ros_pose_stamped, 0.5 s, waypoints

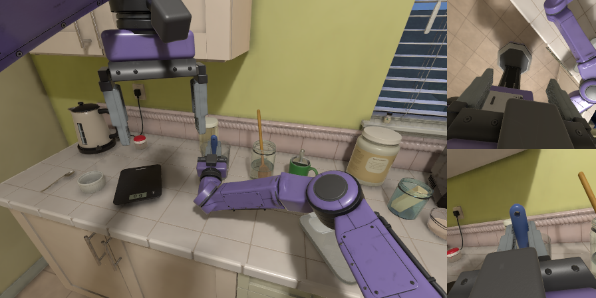R 765 -211 187, 89 -35 30, -37 -93 0, 24. L 422 -38 431, 0 0 -100, 0 -100 0, 94. Head -19 30. Camera 136 -30 557, 82 -28 -51, -33 -95 0
right_pose: {position: {x: 0.7652, y: -0.2115, z: 0.1870}, orientation: {x: 0.583, y: -0.111, z: 0.790, w: 0.151}}
right_gripper: {position: 0.0239}
left_pose: {position: {x: 0.4221, y: -0.0383, z: 0.4315}, orientation: {x: 1.000, y: 0.000, z: 0.001, w: 0.000}}
left_gripper: {position: 0.0940}
head: {pan: -0.332, tilt: 0.530}

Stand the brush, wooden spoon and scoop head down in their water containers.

right_pose: {position: {x: 0.7634, y: -0.2108, z: 0.1870}, orientation: {x: 0.587, y: -0.111, z: 0.787, w: 0.151}}
right_gripper: {position: 0.0559}
left_pose: {position: {x: 0.4221, y: -0.0385, z: 0.4316}, orientation: {x: 1.000, y: 0.000, z: 0.001, w: 0.000}}
